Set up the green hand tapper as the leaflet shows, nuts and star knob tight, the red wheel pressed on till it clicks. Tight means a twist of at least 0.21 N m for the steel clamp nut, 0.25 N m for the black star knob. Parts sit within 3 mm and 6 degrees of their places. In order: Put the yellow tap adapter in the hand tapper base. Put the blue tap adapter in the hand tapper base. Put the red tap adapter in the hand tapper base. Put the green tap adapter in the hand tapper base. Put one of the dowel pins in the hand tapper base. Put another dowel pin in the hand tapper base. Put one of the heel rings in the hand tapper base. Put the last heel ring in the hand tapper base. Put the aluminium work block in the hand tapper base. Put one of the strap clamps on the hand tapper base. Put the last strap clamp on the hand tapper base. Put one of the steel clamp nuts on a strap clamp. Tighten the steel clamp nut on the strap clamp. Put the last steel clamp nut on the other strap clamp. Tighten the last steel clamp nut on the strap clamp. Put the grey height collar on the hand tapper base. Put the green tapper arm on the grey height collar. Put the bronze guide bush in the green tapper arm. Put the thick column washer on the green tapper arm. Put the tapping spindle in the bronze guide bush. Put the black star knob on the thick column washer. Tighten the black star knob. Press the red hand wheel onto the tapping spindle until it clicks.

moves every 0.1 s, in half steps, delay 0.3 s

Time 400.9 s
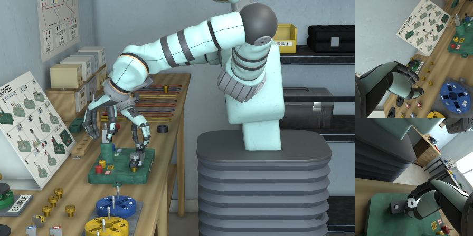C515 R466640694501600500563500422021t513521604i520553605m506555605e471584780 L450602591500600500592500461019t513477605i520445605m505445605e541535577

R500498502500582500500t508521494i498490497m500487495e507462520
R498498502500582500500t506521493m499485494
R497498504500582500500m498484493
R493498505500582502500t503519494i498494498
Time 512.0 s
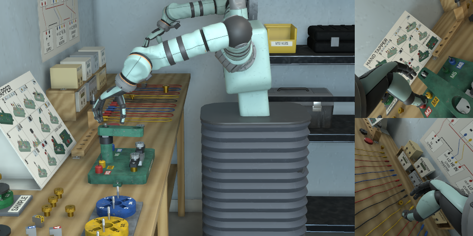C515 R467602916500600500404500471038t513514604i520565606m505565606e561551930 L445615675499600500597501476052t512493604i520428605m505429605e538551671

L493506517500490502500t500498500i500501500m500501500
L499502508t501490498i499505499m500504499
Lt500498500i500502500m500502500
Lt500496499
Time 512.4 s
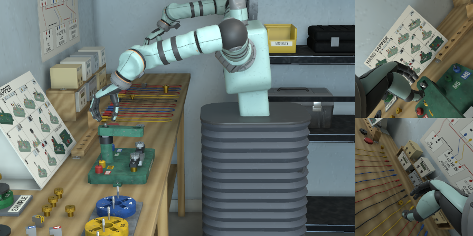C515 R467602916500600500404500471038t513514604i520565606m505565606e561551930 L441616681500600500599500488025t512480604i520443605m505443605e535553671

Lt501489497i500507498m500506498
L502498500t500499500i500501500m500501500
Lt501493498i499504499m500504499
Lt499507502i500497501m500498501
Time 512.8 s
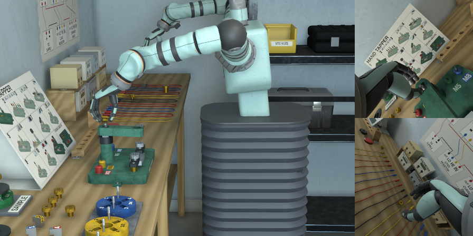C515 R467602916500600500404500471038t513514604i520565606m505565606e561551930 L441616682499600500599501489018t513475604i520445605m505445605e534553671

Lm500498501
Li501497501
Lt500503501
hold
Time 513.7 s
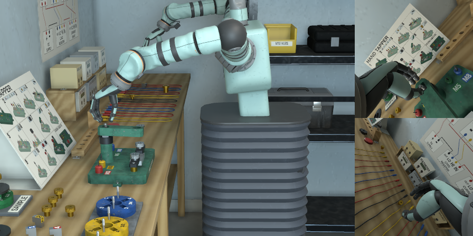C515 R467602916500600500404500471038t513514604i520565606m505565606e561551930 L441617682499600500599501489019t513477605i520445605m505445605e534553671

L502506500
L502504500
L502504498
L502506498
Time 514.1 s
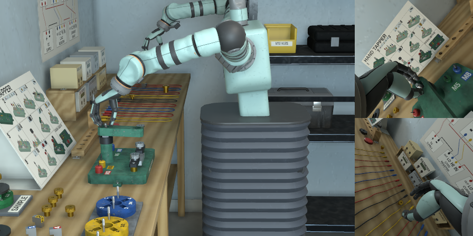C515 R467602916500600500404500471038t513514604i520565606m505565606e561551930 L441620682499600500599501489019t513477605i520445605m505445605e534554671

L500506500
L500504500
hold
Li500499500
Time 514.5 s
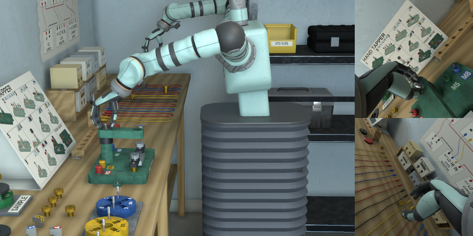C515 R467602916500600500404500471038t513514604i520565606m505565606e561551930 L441621682499600500599501489019t513477605i520445605m505445605e533554670

hold
hold
L502494498
L502486498t500499500
L502482500
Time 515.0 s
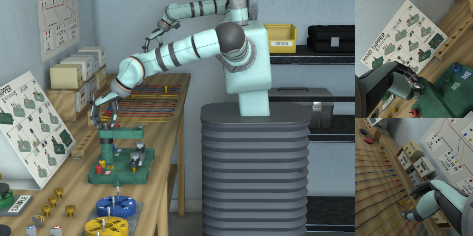C515 R468602917500600500404500471038t513514604i520565606m505565606e561551930 L441621682499600500599501489019t512477605i520445605m505445605e533555670

L502484500
L504488501
hold
hold
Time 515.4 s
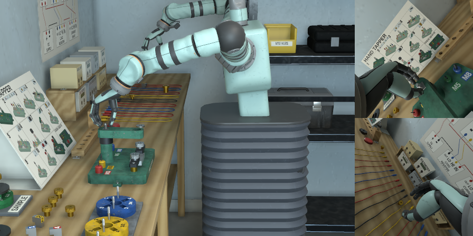C515 R467602916500600500404500471038t513514604i520565606m505565606e561551930 L441619682499600500599501489019t513476605i520445605m505445605e534554671

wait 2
R506508511500504500500t500496501i500503500m500504500 L502484500
R512520523500510500500 L504470501500502500500
R517534538500516500500t500497500 L515462509500510500500
R521546553500520500500 L527456519500520500500
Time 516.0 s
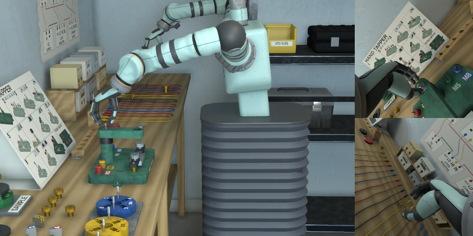C515 R467602917500600500404500471039t513514604i520565606m505565606e562551930 L441618682499600500599501489019t513476605i520445605m505445605e534553671

R524558566500526500500 L541452530500526498500
R527566572502530500500 L548454535502528498500
R527568574502530500500 L545464533502526500500
R527568574502530502500 L538474527500522498500
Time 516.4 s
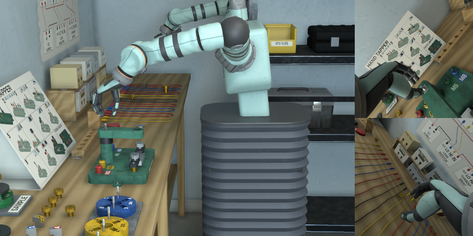C515 R471612926501600499401501484045t513511604i520568606m505569606e565551930 L445610685499600500598501478019t513476605i520445605m505445605e539549672

R527566572502528500500 L527480519500514498500
R524560566502526500500 L518486512
R520548555502522500500 L511494506
R518536544502518500500
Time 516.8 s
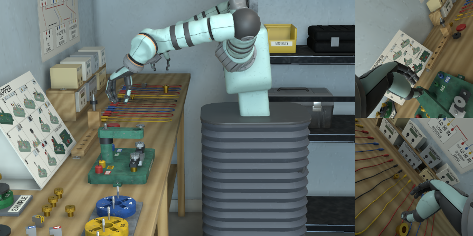C515 R476627943500600500400500507045t513510604i520568606m505569606e563551930 L453603692500600500592500462019t513476605i520445605m505445605e546545674

R513524529502512500500
R509514518
R504506509
hold
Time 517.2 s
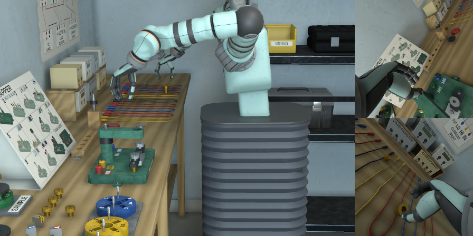C515 R480638954500600500403500522045t513510604i520568606m505569606e559553931 L455602693500600500592500461019t513476605i520445605m505445605e547544674

hold
R502496500
hold
hold
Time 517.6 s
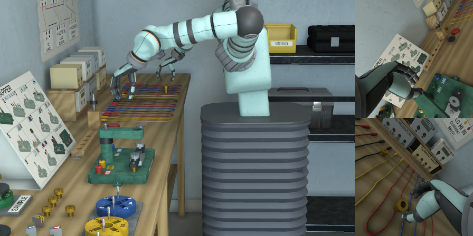C515 R480640956500600500403500523045t513510604i520568606m505569606e559553931 L455602693500600500592500461019t513476605i520445605m505445605e547544674

hold
hold
hold
R500498498
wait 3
R499508496
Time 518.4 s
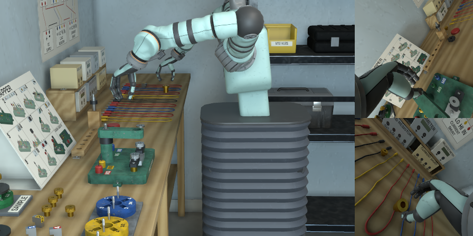C515 R480640956500600501403500523045t513510604i520568606m505569606e559553931 L455602693500600500592500461019t513476605i520445605m505445605e547544674

R496518491
R497524493
R498526498
R502522500
R502514500500502502500
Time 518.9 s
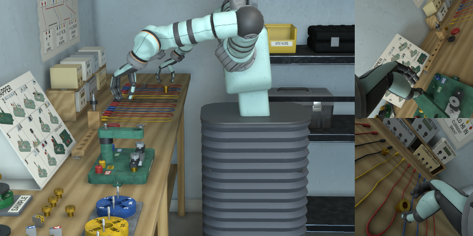C515 R479643955500600501403500523045t513510604i520568606m505569606e556554932 L455602693500600500592500461019t513476605i520445605m505445605e547544674

hold
R504498499500500500500
hold
R502498500
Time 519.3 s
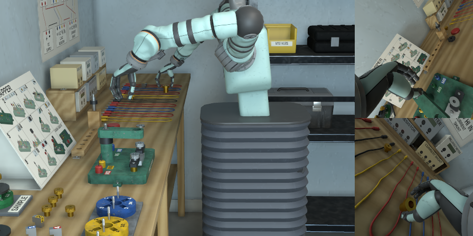C515 R479648955500600500403500524045t513510604i520568606m505569606e554555933 L455602693500600500592500461019t513476605i520445605m505445605e547544674

hold
hold
hold
R502496500
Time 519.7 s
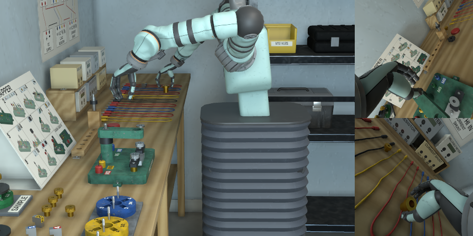C515 R479648955500600500403500524045t513510604i520568606m505569606e554555933 L455602693500600500592500461019t513476605i520445605m505445605e547544674

R502496502
hold
hold
Rt500504500i500497500m500497500
Rt500506500i500495500m500495500
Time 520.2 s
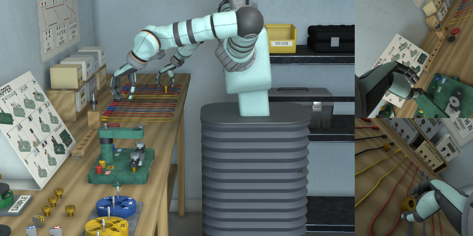C515 R479648955500600500403500524045t513510604i520568606m505569606e554555933 L455602693500600500592500461019t513476605i520445605m505445605e547544674

Ri500494500m500495500
Rt500505500i500494500m500495500
Rt500504500i500493500m500495500
Ri500493500m500495500
Rt500504500i500493500m500494500
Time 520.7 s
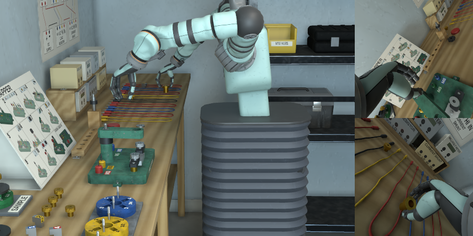C515 R479648955500600500403500524036t513515604i520563606m505564606e554555933 L455602693500600500592500461019t513476605i520445605m505445605e547544674

Rt500499500i500498499m500494500
Rt500501500i500496499m500499500
Rt501510498i499493498m500497498
Rt502519496i499490498m500494497
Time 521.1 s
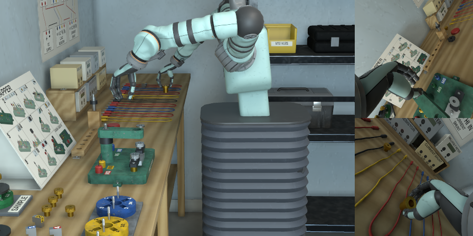C515 R479648955500600500403500524029t513517605i520557606m505559606e554555933 L455602693500600500592500461019t513476605i520445605m505445605e547544674

Rt502525493i498488497m500491496
Rt502523494
Rt502523493i498487496m500490496
hold
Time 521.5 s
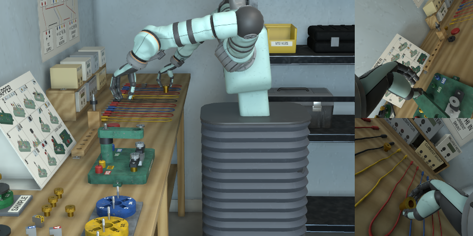C515 R479648955500600500403500524027t513517604i521556606m505558605e554555933 L455602693500600500592500461019t513476605i520445605m505445605e547544674

hold
R502486500
R502474498
R503460496500496500500
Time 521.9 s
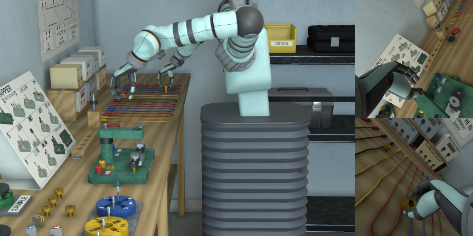C515 R479648955500600500403500524026t513518604i521556606m506558605e554555933 L455602693500600500592500461019t513476605i520445605m505445605e547544674

R501448494500490500500
R494434479502484500500
R485424459502476500500e532494492
R476434434502472500500e521498496
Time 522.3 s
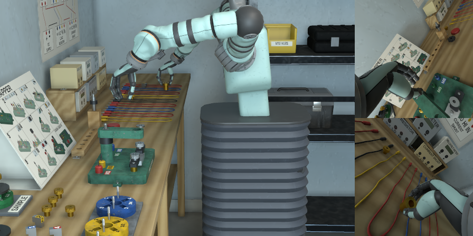C515 R479642955500600500402500522026t513518604i521556606m506558605e558553932 L455602693500600500592500461019t513476605i520445605m505445605e547544674

R467452413502470498500e502498498
R463468404502470498500
R462480399500470498500
R462484397500470498500
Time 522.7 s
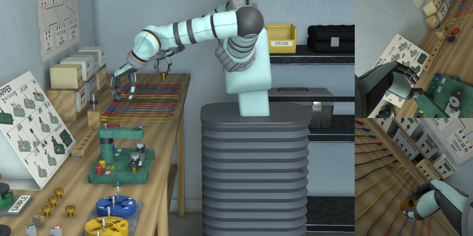C515 R475627944500600502400500503026t513518604i521556606m506558605e563552930 L455601693500600500592500461019t513476605i520445605m505445605e547544674

R464488398502468500500
R464488398502468500500
R464486398500470498500
R466486396500470498500
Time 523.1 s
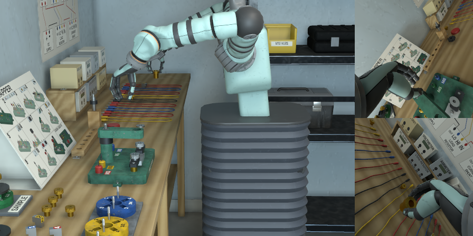C515 R467624921501600504402501480026t513518604i521556606m506558605e556553932 L455602693500600500592500461019t513476605i520445605m505445605e547544674

R470488397502470498500
R475488396502470498500
R481486395500470498500t503522494m499490497e427502490
R485484394500470498500
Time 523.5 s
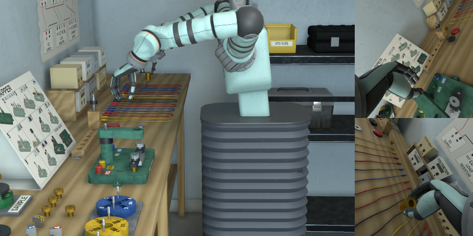C515 R459622898501600507410503457026t513518604i521556606m506558605e542555932 L455602693500600500592500461019t513476605i520445605m505445605e547544674

R489484394502470498500
R495486393502470498500
R500484392500468498500
R504484393500470498500
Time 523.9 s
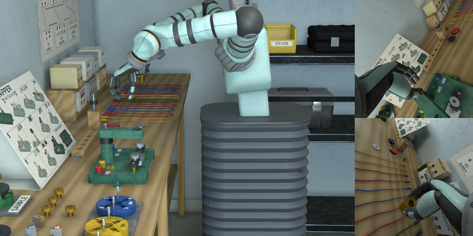C515 R455619875501600509422506438026t513518604i521556606m505558605e526556929 L455602693500600500592500461019t513476605i520445605m505445605e547544674

R508486394501470496500
R513486395501470496500e426492452
R517484395500470498500e429488444
R523484397500470498500
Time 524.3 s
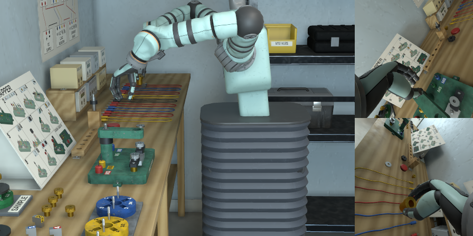C515 R455616850501599511439509421026t513518604i521556606m505557605e509556921 L455602693500600500592500461019t513476605i520445605m505445605e547544674

R528486395501470496500
R529486398501470496500
R531484400501470496500
R530484402501470496500
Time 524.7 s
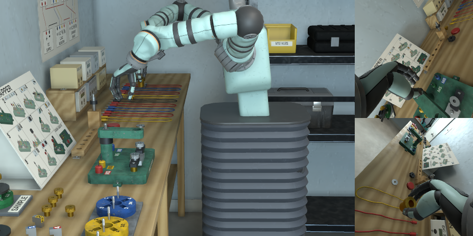C515 R460614827500599512459512409026t513518604i521556606m505557605e494554907 L455602693500600500592500461019t513476605i520445605m505445605e547544674

R530486406501472496500
R527488422501478496500
R522488439500482498500
R516490458500488500500
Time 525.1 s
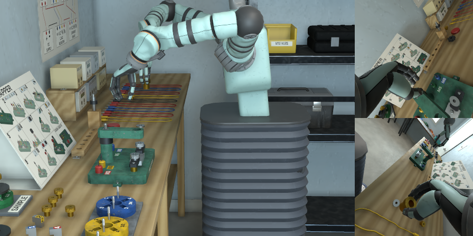C515 R466611804501599515482515403026t513518604i521556606m505557605e482553889 L455602693500600500592500461019t513476605i520445605m505445605e547544674

R511494476
R506496491
R502496500498500500500
hold
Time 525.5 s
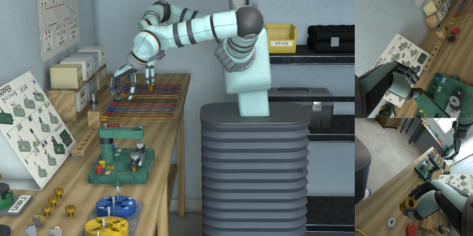C515 R471610791501599516494516402026t513518604i521556606m505557605e479552879 L455602692500600500592500461019t513476605i520445605m505445605e547544674

hold
hold
R504496503
R505496505
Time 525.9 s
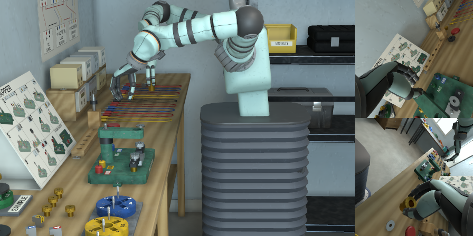C515 R471610790501599515494516401026t513518604i521556606m505557605e479553879 L455602693500600500592500461019t513476605i520445605m505445605e547544674

hold
hold
hold
B500502501
B500509501
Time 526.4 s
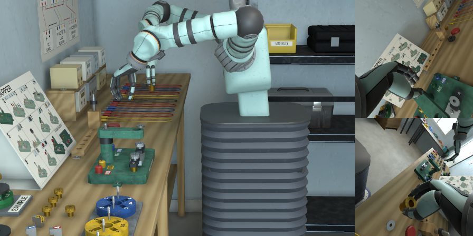C515 R471610791501599515494515401026t513518604i521556606m505557605e479552879 L455602693500600500592500461019t513476605i520445605m505445605e547544674

B500517500
B500525499
B500534500
B500541500
